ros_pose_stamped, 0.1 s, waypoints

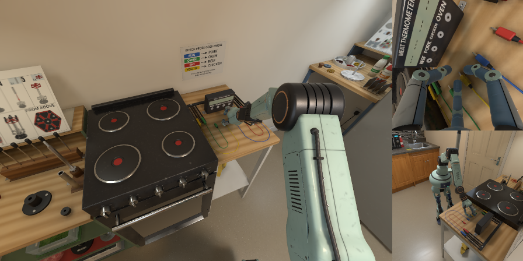R 721 -33 38, 69 22 -69, -66 -22 -72, 28, tips 0 -22 147, 19 11 146, -19 11 146. Base. Camera 52 203 668, 68 -6 -73, -9 -100 0
pose: {position: {x: 0.7209, y: -0.0332, z: 0.0385}, orientation: {x: -0.746, y: 0.538, z: -0.231, w: 0.317}}
gripper: {position: 0.0282}
thumb: {thumb_x: 0.0000, thumb_y: -0.0221, thumb_z: 0.1469}
index: {index_x: 0.0192, index_y: 0.0109, index_z: 0.1465}
middle: {middle_x: -0.0192, middle_y: 0.0109, middle_z: 0.1465}
base: {forward: 0.0000, left: 0.0000, turn_left: 0.000}

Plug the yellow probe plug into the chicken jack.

pose: {position: {x: 0.7213, y: -0.0333, z: 0.0394}, orientation: {x: -0.748, y: 0.537, z: -0.232, w: 0.314}}
gripper: {position: 0.0281}
thumb: {thumb_x: 0.0000, thumb_y: -0.0222, thumb_z: 0.1469}
index: {index_x: 0.0194, index_y: 0.0108, index_z: 0.1470}
middle: {middle_x: -0.0194, middle_y: 0.0108, middle_z: 0.1470}
base: {forward: 0.0000, left: 0.0003, turn_left: 0.000}
